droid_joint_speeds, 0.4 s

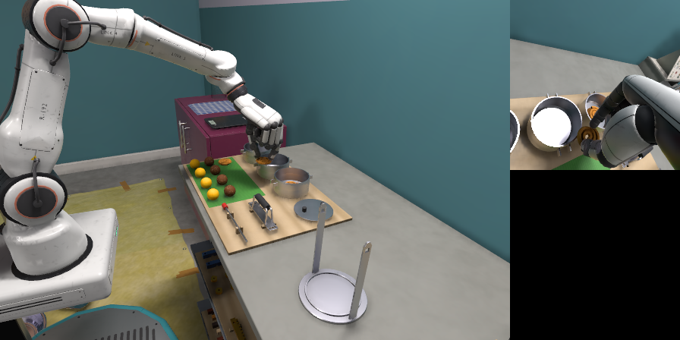R joints -25 16 97 -59 66 66, 655 153 110, 0 -1 -100, 78 -63 0, 12, tips 21 42 177, 22 87 178, 9 63 93, -14 59 83, -31 58 75. Torso joints 374. Base. Camera 348 -704 508, 27 85 -45, 95 -30 0

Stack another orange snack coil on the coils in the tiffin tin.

[0.35, 0.17, -0.21, 0.13, -0.22, -0.27, 1.00, -0.002, 0.003, -0.002, 0.000, 0.000, 0.000, 0.000, 0.001, -0.006, 0.000, 0.003, -0.006, -0.001, 0.003, -0.006, 0.000, 0.000, 0.000, 0.000]
